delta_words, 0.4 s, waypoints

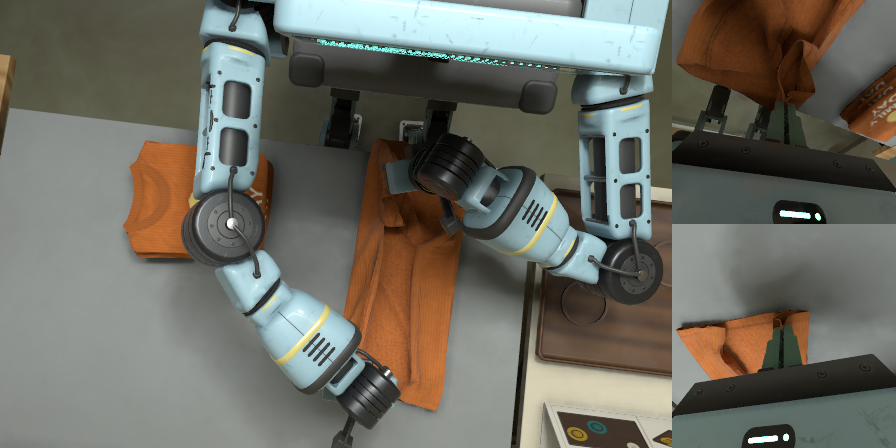R 33 1153 -140, -8 100 -3, -99 -7 14, 3. L 114 1082 202, -22 97 11, -96 -19 -19, 3. Base. Camera 2002, 0 99 11, 100 0 0

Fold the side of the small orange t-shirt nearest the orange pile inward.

R right 10 down 7 near 2 tipleft 1 open 3 L right 32 down 32 near 5 tipaway 2 ccw 5 tipleft 1 open 3 B500500500
